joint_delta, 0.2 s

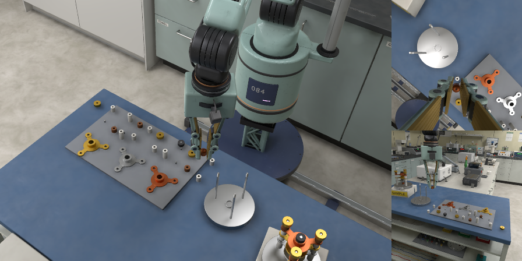R joints 3 29 96 -1 55 -24, 791 -43 1026, -1 -2 -100, 37 -93 1, 16. Torso joints 27. Base. Camera 1555 172 1939, -65 -21 -73, -34 94 4

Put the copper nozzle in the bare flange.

R466513463510521528484 B500500500
